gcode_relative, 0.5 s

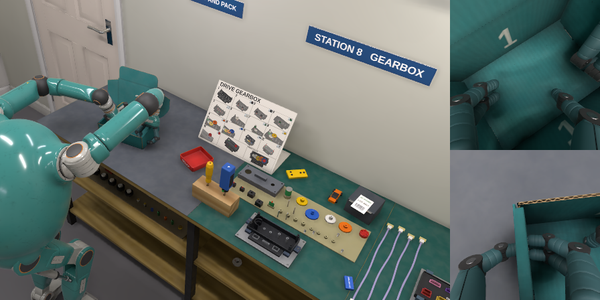R 531 -190 15, -44 -2 -90, -2 100 -1, 5, tips 0 -11 129, 12 10 130, -12 11 130. L 554 -48 29, 37 -18 -91, -53 -85 -5, 85, tips 0 52 146, 12 -50 147, -12 -50 147. Base. Camera -694 -1099 1273, 71 29 -64, 44 -89 9

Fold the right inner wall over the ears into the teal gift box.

T1 G91 G1 X-13.0 Y3.3 Z0.5 A0.3 B0.3 C-2.8 S0.4
